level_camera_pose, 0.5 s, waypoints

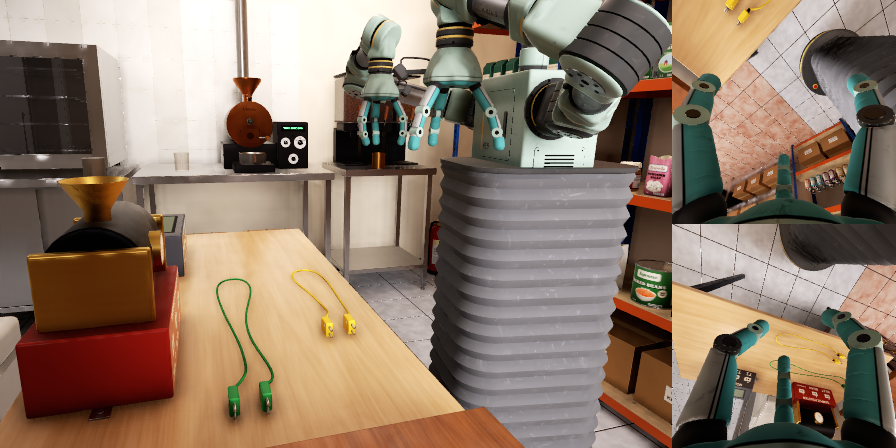R 106 38 1150, 0 100 0, 11 0 -99, 66, tips 0 -29 153, 48 28 151, -33 19 152. L 192 31 791, 0 100 0, -11 0 99, 142, tips 0 82 147, 71 -41 147, -71 -41 147. Base. Camera 1209, 0 22 98, 100 -1 0
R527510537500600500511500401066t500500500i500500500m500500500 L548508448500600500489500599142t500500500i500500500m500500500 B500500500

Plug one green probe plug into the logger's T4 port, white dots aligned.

R527509537500600500511500401021t500522493i489494495m528484493
